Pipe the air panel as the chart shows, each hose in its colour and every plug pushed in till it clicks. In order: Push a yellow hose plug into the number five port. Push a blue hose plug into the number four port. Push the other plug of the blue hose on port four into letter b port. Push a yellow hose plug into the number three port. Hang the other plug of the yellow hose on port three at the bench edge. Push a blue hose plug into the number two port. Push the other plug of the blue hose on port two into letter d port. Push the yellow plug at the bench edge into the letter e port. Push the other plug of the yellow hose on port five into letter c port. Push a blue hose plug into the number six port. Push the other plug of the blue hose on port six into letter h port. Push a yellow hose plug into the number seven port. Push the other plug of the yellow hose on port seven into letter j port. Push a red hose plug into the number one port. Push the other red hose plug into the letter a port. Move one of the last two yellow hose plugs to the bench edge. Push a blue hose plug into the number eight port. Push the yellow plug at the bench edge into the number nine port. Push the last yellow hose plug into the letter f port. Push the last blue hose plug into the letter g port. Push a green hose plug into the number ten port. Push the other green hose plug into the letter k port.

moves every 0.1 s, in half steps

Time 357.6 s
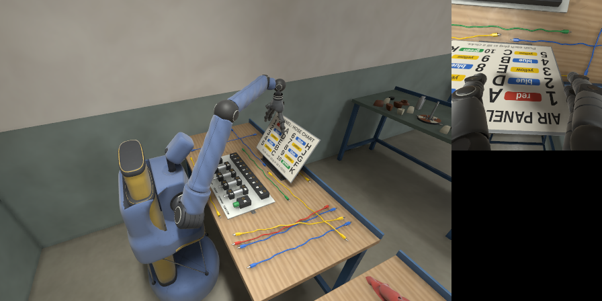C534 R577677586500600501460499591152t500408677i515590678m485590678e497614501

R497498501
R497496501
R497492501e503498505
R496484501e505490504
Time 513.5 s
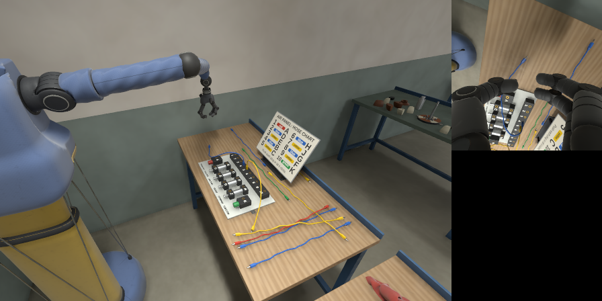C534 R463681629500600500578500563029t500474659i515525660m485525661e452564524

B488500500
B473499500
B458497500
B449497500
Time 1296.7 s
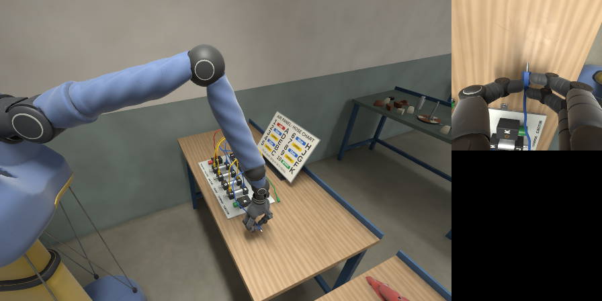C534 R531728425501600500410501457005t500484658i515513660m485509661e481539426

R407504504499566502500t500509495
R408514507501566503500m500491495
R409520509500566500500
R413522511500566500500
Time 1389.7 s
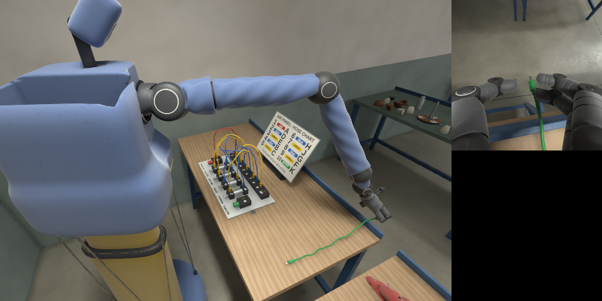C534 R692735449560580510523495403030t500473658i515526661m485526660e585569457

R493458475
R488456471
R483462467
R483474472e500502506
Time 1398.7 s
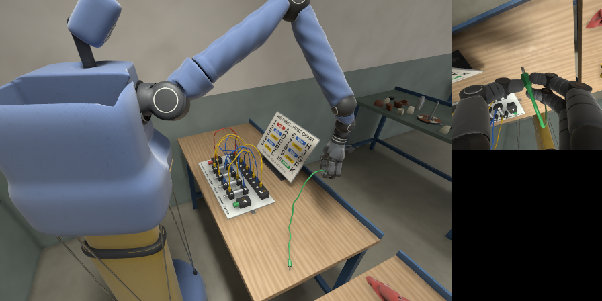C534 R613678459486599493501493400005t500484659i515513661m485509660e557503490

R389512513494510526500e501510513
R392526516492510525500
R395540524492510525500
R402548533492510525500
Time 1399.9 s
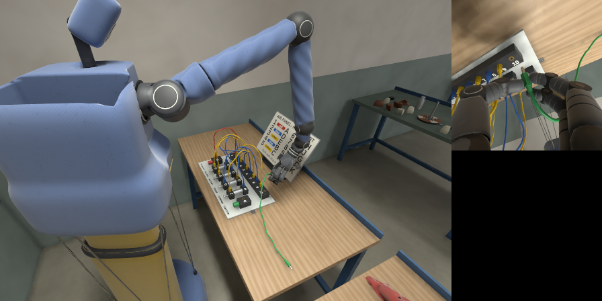C534 R557710486444582484490475404005t500484659i515513661m485510660e566525496

R450566538496504509500
R466554525
R482540512501502503500
R492526503
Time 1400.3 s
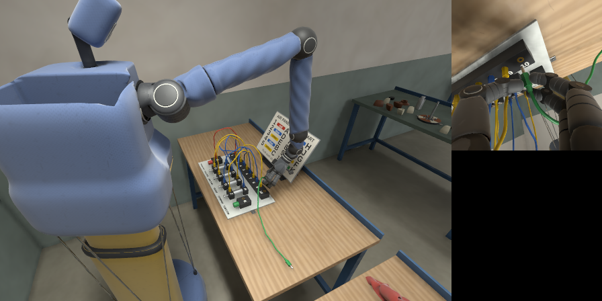C534 R551721491441579484490473404005t500484659i515513661m485510660e571538495

R496510500
R496500498
hold
hold
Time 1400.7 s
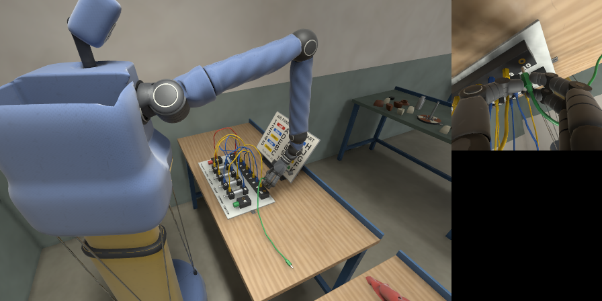C534 R551722491441579485490474404005t500484659i515513661m485510660e572540494

hold
hold
R500498496
hold
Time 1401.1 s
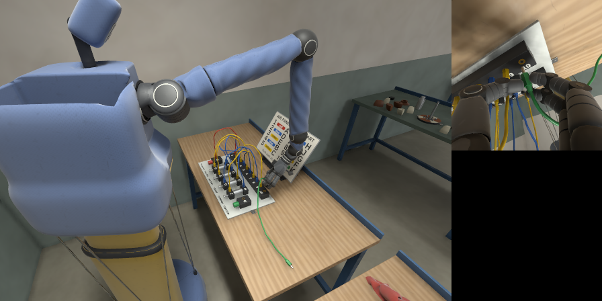C534 R551722491441579485490474404005t500484659i515513661m485510660e572540494

hold
hold
hold
hold
hold
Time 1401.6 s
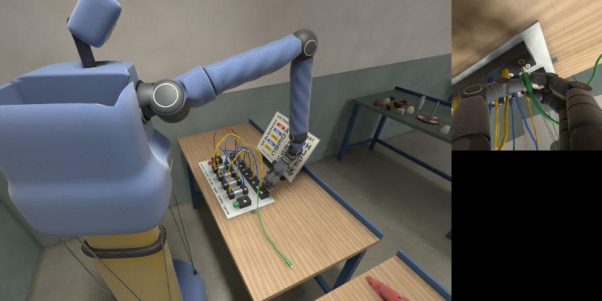C534 R551722491441579485490474404005t500484659i515513661m485510660e572540494

R496504498495508507500
R496510498491518516500
R497514497491524522500
R499514497492524520500
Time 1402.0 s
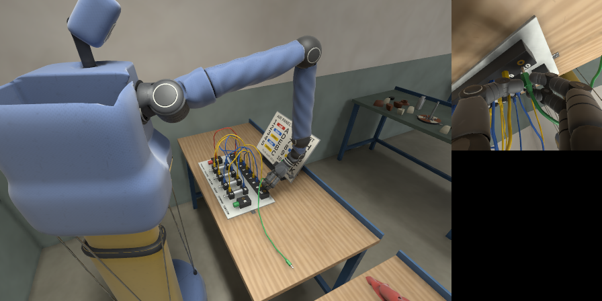C534 R550724491434574487484469406005t500484659i515513661m485510660e577547487

R496508498495516513500
hold
R496496500
hold
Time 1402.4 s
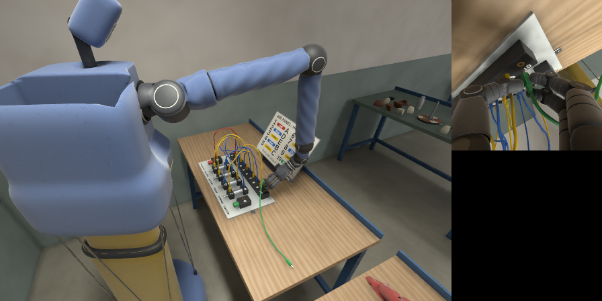C534 R550726491428568491478464409005t500484659i515513661m485510660e579551482

hold
hold
hold
hold
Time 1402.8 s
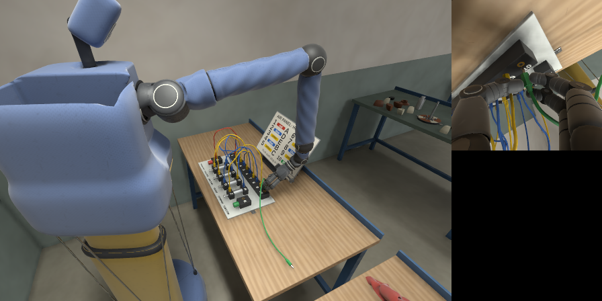C534 R550726491428569491478464409005t500484659i515513661m485510660e579551481

hold
hold
hold
R499500497501500503500
R502506496503500503500
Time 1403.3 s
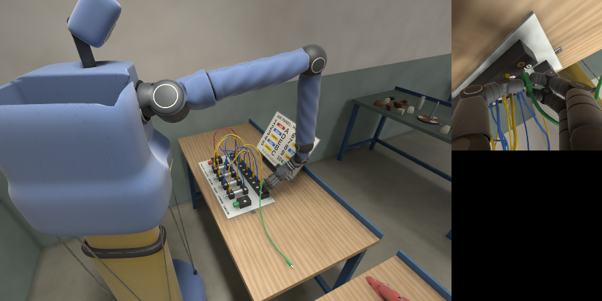C534 R550726491427568491478465409005t500484659i515513661m485510660e579552481

R499508497
R494504500
R492502499
R492502499
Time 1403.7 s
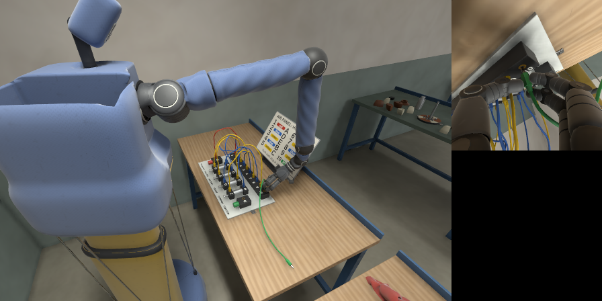C534 R550728491427567491479465409005t500484659i515513661m485510660e580554480

R494504498
R497504497
R500502496
hold
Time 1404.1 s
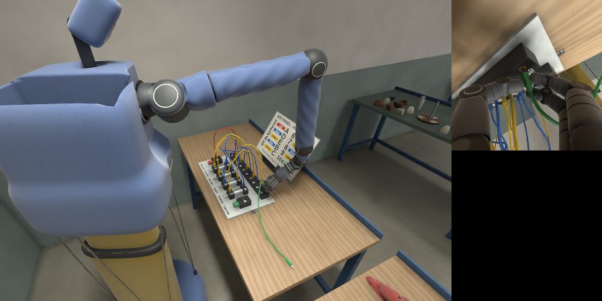C534 R550729491427568492479465409005t500484659i515513661m485510660e580555480

Ri500496498
hold
hold
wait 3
Rt500504498i500494497m500498499
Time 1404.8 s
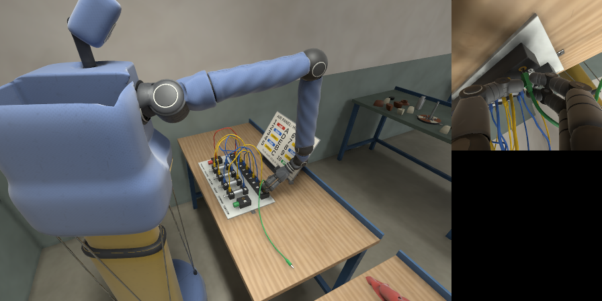C534 R550729491427568492479465409005t500484659i515513661m485510660e580555480

R496498498t500508496i500491496m500495498
Rt500512494i500488494m500493496
Rm500493496
hold
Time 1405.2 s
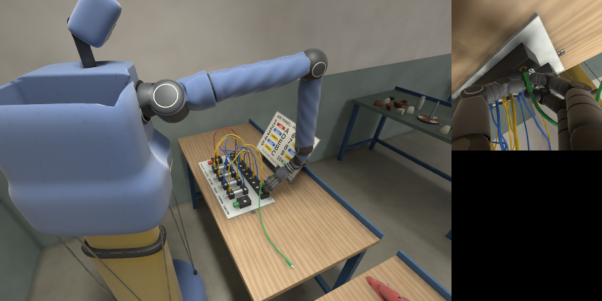C534 R550729491427568492479465409001t500485659i515513661m485505658e580555480

hold
hold
R497502497
R497506497
R497510497
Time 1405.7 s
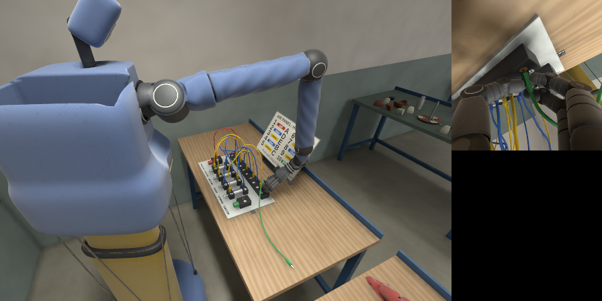C534 R550730491427568492479465409001t500485659i515513661m485505658e580555479

R497510497
hold
hold
hold
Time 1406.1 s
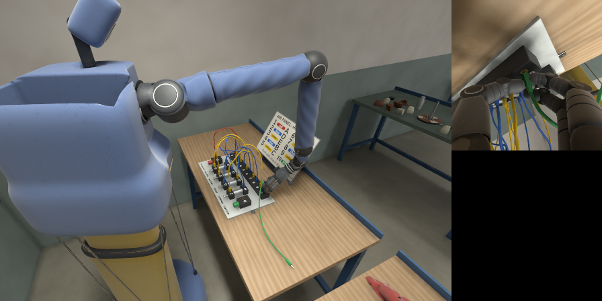C534 R550730492427568491479465409001t500486659i515513661m485504657e581557479

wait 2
R496500498t500510494i500489495m500498499
R498498499t500504497i500496497m500504501
Rt500497499i500503499m500511502
R498496499500500500500t500494500i500505499m500513502
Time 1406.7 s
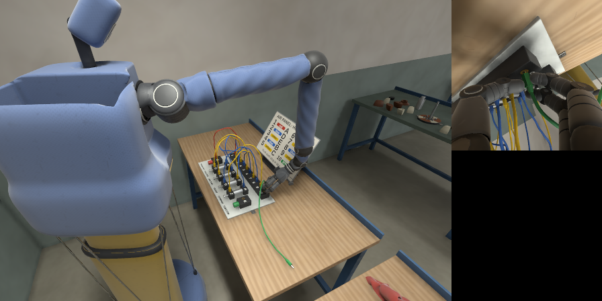C534 R550731492427568491479465409006t500484658i515515660m485511659e581557479

R494490498499498487500t500494501i500505500m500512502
R493482497497496471500i500504500e477448551
R491476496495496464500t500499500i500502500m500502500
R491476496495496464500i500500501
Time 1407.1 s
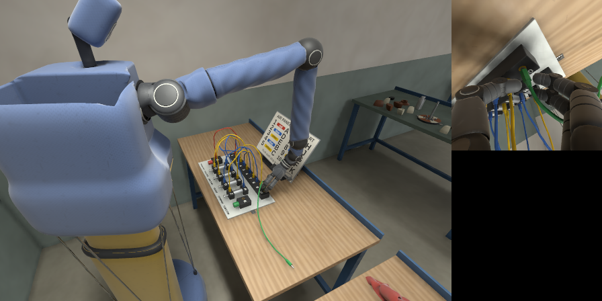C534 R549728491441580488474467409017t500480658i515519660m485519660e576546487

R493484495498498478500i500499500m500499500
R498492495499498491500
R500500494
hold
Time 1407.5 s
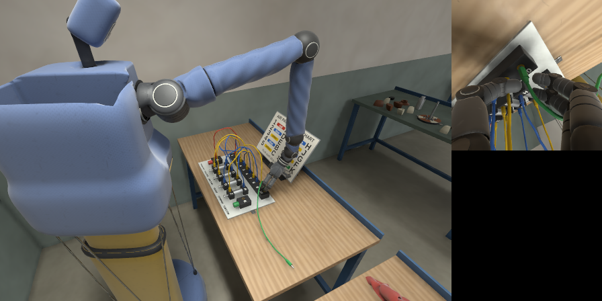C534 R549727491447584487473469409017t500480658i515519660m485519660e574541491

hold
hold
R494494500
hold
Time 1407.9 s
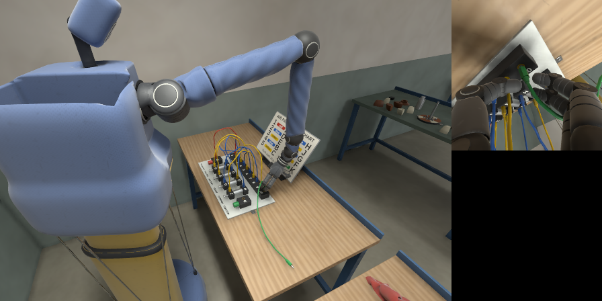C534 R549727491447584487473469409016t500480658i515519660m485519660e574541491

hold
R498498499
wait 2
Rt500505500i500495500m500495500
hold
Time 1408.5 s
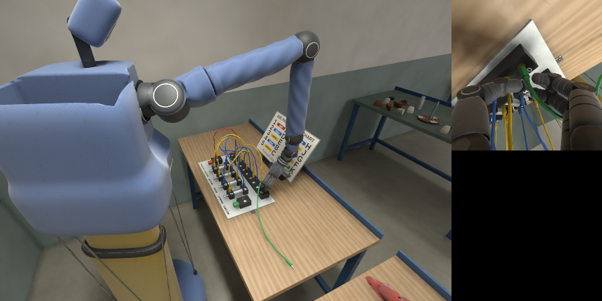C534 R549727491447584487473469409014t500481658i515518660m485518660e573541491

Ri500495500m500495500
Rt500503500i500495500m500495500
Rt500503500i500495500m500495500
Rt500499500i500500499m500495500
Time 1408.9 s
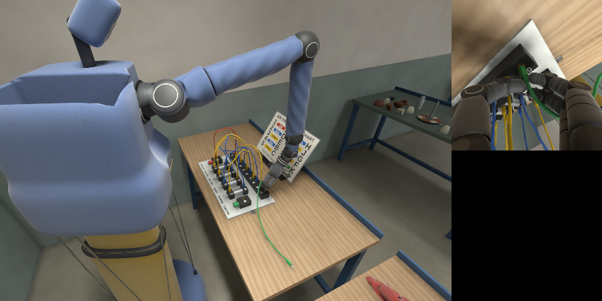C534 R548727491447584487473469409003t500486659i515511660m485510660e573541491

Ri500501500m500495500
Rm500495500
Rm500495500
Rt500504498i500497498m500497498
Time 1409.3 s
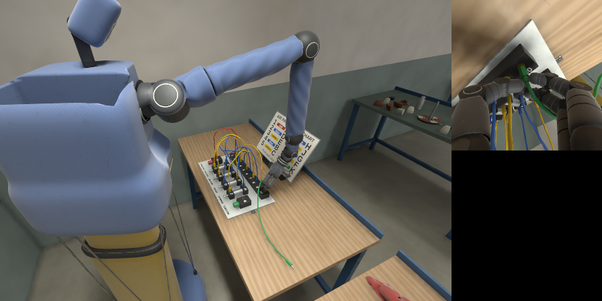C534 R548727491447584487473469409002t500484658i515513660m485505660e573541491

Rt500513493i500490494m500492494
Rt500520488i500484491m500487491
Rt500516490i500485492
Rt500515491i500483492m500490494
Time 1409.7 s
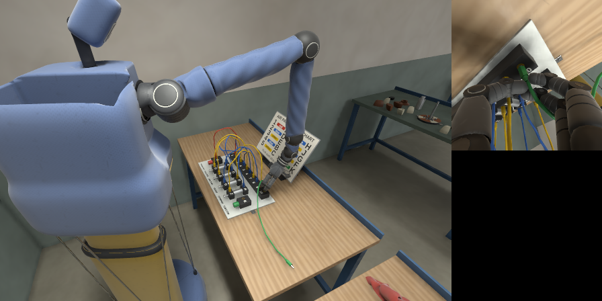C534 R548727491447584487473469409000t500491656i515511659m485500656e574541491

Rt500517489i500481490m500488493
hold
Rt500517488
Ri500480489m500488492
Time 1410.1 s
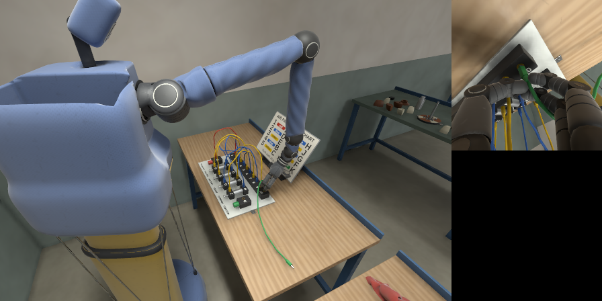C534 R548727491447584487473468409000t500492656i515511660m485500657e574541491

R499500502t500517488
R501504507
R501510507
R498516506
